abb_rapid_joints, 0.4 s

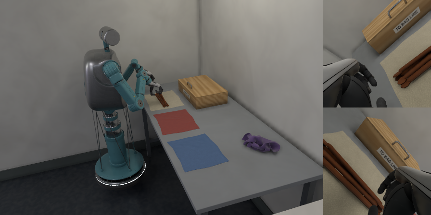R joints 29 10 -53 123 -9 -109 48, 403 -55 82, 1 -9 -100, 100 0 1, 17, tips 17 24 106, 17 70 107, 6 43 74. L joints 10 11 -18 141 -3 -107 24, 389 182 113, 0 0 -100, -100 -7 0, 17, tips 17 -24 106, 17 -69 107, 7 -43 74. Torso joints 311. Base. Camera -16 -2028 963, 20 87 -44, 96 -26 -8
T_ROB_R: MoveAbsJ [29.0,10.1,-53.0,123.1,-9.5,-108.9,47.6], vmax, fine, tool0;
T_ROB_R: g_MoveTo 17.0;
T_ROB_R: Set_thumb [16.7,24.5,106.1];
T_ROB_R: Set_index [17.2,69.5,107.1];
T_ROB_R: Set_middle [6.3,43.4,74.0];
T_ROB_L: MoveAbsJ [10.4,11.4,-18.5,141.4,-3.2,-106.8,23.8], vmax, fine, tool0;
T_ROB_L: g_MoveTo 16.8;
T_ROB_L: Set_thumb [17.4,-24.4,106.2];
T_ROB_L: Set_index [17.5,-69.1,107.4];
T_ROB_L: Set_middle [6.6,-43.2,73.9];
Set_torso [310.6];
Set_base [0.0,0.0,0.0];

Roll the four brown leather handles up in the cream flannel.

T_ROB_R: MoveAbsJ [27.3,14.3,-52.2,130.7,-7.5,-111.7,47.2], vmax, fine, tool0;
T_ROB_R: g_MoveTo 17.5;
T_ROB_R: Set_thumb [16.7,24.4,106.1];
T_ROB_R: Set_index [17.1,69.6,107.1];
T_ROB_R: Set_middle [6.3,43.3,73.3];
T_ROB_L: MoveAbsJ [10.4,11.4,-18.5,141.4,-3.3,-106.9,23.8], vmax, fine, tool0;
T_ROB_L: g_MoveTo 16.5;
T_ROB_L: Set_thumb [17.3,-24.4,106.2];
T_ROB_L: Set_index [17.4,-69.2,107.3];
T_ROB_L: Set_middle [6.7,-43.2,74.0];
Set_base [0.1,-0.3,0.0];
